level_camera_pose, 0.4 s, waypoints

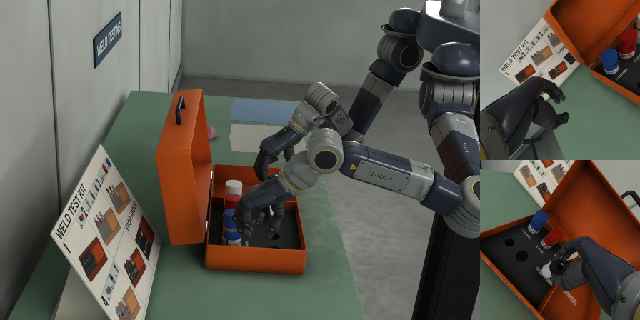R 135 671 1432, 0 100 1, -95 0 -30, 29, tips 15 24 124, 24 67 125, 6 68 125, -10 43 56, -22 42 51. L 82 635 1093, 0 100 0, 97 0 -25, 26, tips 15 -26 124, 23 -67 125, 6 -67 125, -10 -40 66, -22 -39 60. Base. Camera 837, 3 40 92, 100 -7 0
R534668608500600501405500470029t500500500i500500500m500500500r500500500l500500500 L521659523500600500597500475026t500500500i500500500m500500500r500500500l500500500 B500500500

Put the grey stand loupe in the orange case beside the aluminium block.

R534672590499600500406499466014t501517496i499491498m500491497
